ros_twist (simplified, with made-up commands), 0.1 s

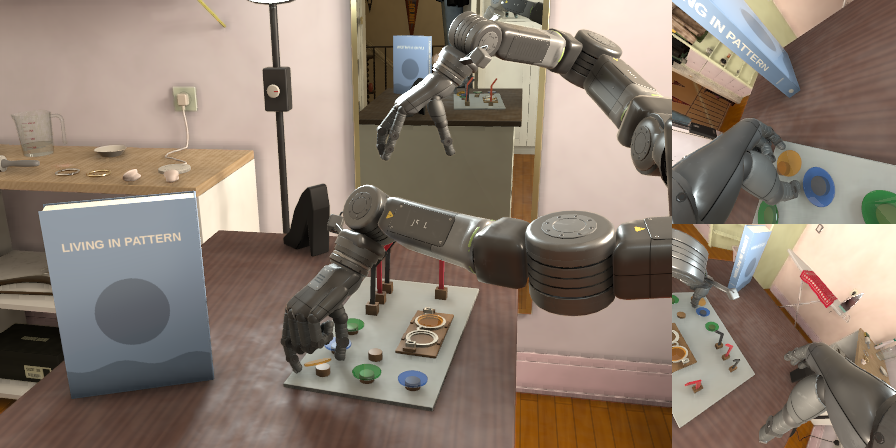R 439 -396 244, 0 0 -100, 100 0 0, 96, tips 15 -12 123, 21 106 124, 4 106 125, -13 107 122, -28 104 102. L 654 -75 24, -5 11 -99, -94 -33 1, 33, tips 14 -13 125, 15 -80 126, 6 -43 74, -9 -41 66, -21 -39 60. Camera 701 842 541, -8 -94 -32, -99 10 -3

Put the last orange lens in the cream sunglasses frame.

right_twist: {linear: {x: 0.000, y: 0.000, z: 0.000}, angular: {x: 0.00, y: 0.00, z: 0.00}}
right_gripper: {position: 0.096}
right_thumb: {thumb_x: 0.000, thumb_y: 0.000, thumb_z: 0.000}
right_index: {index_x: 0.000, index_y: 0.000, index_z: 0.000}
right_middle: {middle_x: 0.000, middle_y: 0.000, middle_z: 0.000}
right_ring: {ring_x: 0.000, ring_y: 0.000, ring_z: 0.000}
right_little: {little_x: 0.000, little_y: 0.000, little_z: 0.000}
left_twist: {linear: {x: 0.001, y: -0.005, z: -0.002}, angular: {x: 0.06, y: -0.07, z: -0.04}}
left_gripper: {position: 0.029}
left_thumb: {thumb_x: 0.000, thumb_y: -0.025, thumb_z: 0.000}
left_index: {index_x: 0.000, index_y: 0.031, index_z: 0.000}
left_middle: {middle_x: 0.000, middle_y: 0.000, middle_z: 0.000}
left_ring: {ring_x: 0.000, ring_y: 0.000, ring_z: 0.000}
left_little: {little_x: 0.000, little_y: 0.000, little_z: 0.000}
